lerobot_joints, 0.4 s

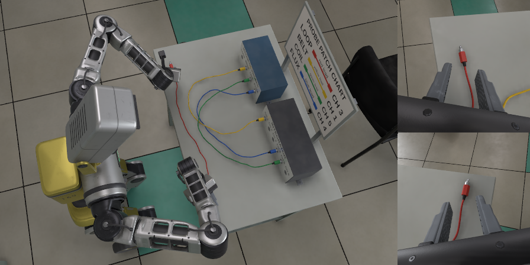R joints 100 28 -121 122 -109 104 163, 374 -222 80, 25 -63 -74, -93 -36 0, 37. L joints 74 69 -93 127 -139 105 125, 386 384 81, 27 61 -74, 92 -40 0, 37. Torso joints 426. Base. Camera 208 -397 1444, 15 32 -94, 95 -30 5
{"right_j1.pos": 100.1, "right_j2.pos": 28.4, "right_j3.pos": -120.9, "right_j4.pos": 122.5, "right_j5.pos": -109.2, "right_j6.pos": 103.8, "right_j7.pos": 163.4, "right_grip.pos": 33, "left_j1.pos": 74.2, "left_j2.pos": 68.5, "left_j3.pos": -93.0, "left_j4.pos": 127.2, "left_j5.pos": -139.3, "left_j6.pos": 104.9, "left_j7.pos": 125.2, "left_grip.pos": 33, "t1.pos": 425.6, "forward.pos": 0.0, "left.pos": 0.0, "turn_left.pos": 0.0}

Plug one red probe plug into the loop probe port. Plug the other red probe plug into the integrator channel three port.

{"right_j1.pos": 99.2, "right_j2.pos": 29.1, "right_j3.pos": -121.2, "right_j4.pos": 121.5, "right_j5.pos": -109.2, "right_j6.pos": 103.4, "right_j7.pos": 164.2, "right_grip.pos": 33, "left_j1.pos": 73.3, "left_j2.pos": 68.2, "left_j3.pos": -93.1, "left_j4.pos": 125.6, "left_j5.pos": -139.4, "left_j6.pos": 104.6, "left_j7.pos": 126.5, "left_grip.pos": 33, "t1.pos": 425.6, "forward.pos": 0.2, "left.pos": 0.0, "turn_left.pos": 0.0}
